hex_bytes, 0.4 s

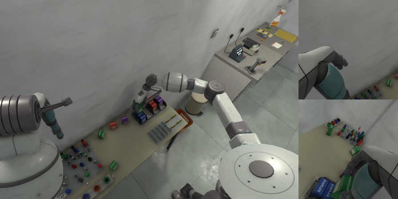R 5 1020 674, -3 100 -1, -76 -3 -64, 46, tips 21 24 153, 34 90 155, 9 91 154. L -315 511 261, 0 100 0, 63 0 -78, 119, tips 21 14 152, 30 -130 154, 6 -130 154. Base. Camera 1197, 7 81 59, 100 -8 0

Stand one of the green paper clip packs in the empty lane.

78F4968C87F87F87E5BCC800800800800800800800800800800800800800800800000800800800800800800800800800800800800
